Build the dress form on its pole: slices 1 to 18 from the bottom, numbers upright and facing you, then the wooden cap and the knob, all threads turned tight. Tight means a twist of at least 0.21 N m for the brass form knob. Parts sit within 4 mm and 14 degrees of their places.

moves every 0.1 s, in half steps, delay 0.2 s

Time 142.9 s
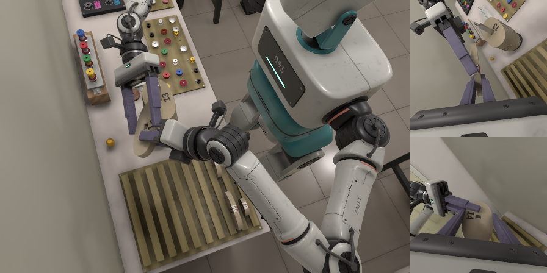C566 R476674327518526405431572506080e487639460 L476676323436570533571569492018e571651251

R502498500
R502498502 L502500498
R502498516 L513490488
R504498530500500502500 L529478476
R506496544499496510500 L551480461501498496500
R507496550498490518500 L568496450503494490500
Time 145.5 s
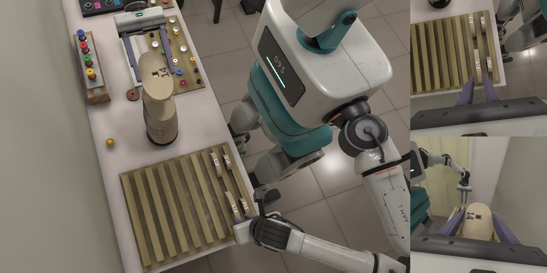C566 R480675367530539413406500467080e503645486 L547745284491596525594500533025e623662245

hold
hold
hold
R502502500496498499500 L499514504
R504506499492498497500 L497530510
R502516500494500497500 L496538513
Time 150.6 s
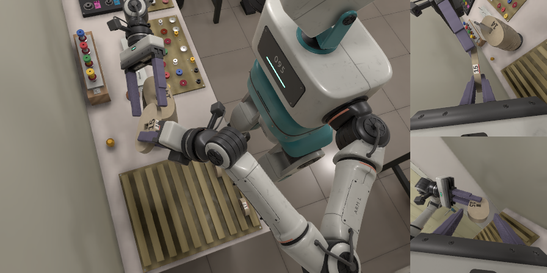C566 R477674341517527405431572508091e493639472 L475676323436569534571570492015e570652251

R500500498
R498500484
R496498468
R496498456
R496500454
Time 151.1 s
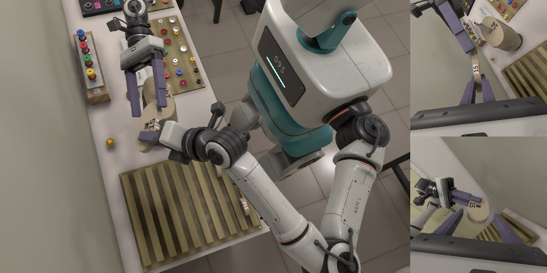C566 R477674339517527405431572508091e493639471 L476676323436569534571570492015e570652251

R496500456
R495500464
R497500478
hold
hold
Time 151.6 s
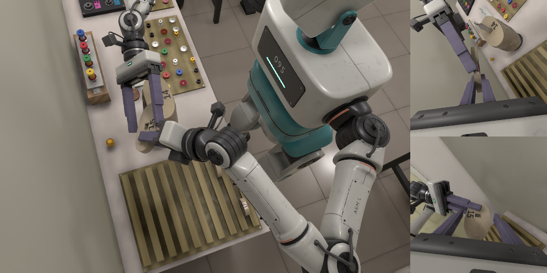C566 R476674328517527405431572508091e488639461 L476676323436569534571569492015e570652251

R500500502500500500476
hold
hold
hold
hold
R498500500500500500495
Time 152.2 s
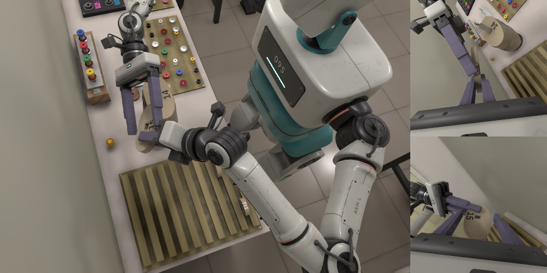C566 R476674327517527405431572508085e487639460 L476676323436569534571570492015e570652251

hold
hold
L500498500500502502510
hold
hold
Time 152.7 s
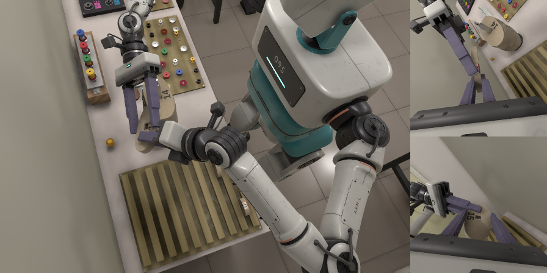C566 R476674327518527405431572507070e487639460 L476676323436569534571570492015e570652251

L502500500500500500500
R500500502 L504498497
R502500518 L514488488
R505500536499498504500e514496530 L529478478
R509496549498492514500 L552488471503498494500
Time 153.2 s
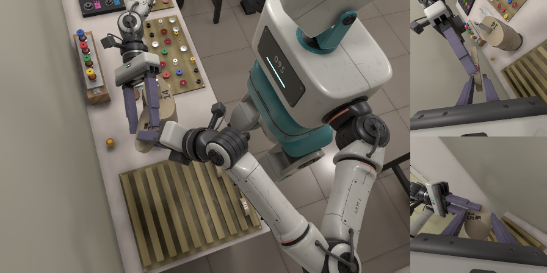C566 R475674328517527405431572507070e487639460 L476676322436569534571570492025e571652250

R507494553497488523500 L571510470506494485500
R503492550498486527500 L574550482509490479500
R506492546498484529500 L566580499511490474500
R506494544498484531500 L563594505512490472500
R506494542496484531500 L566596507512488470500
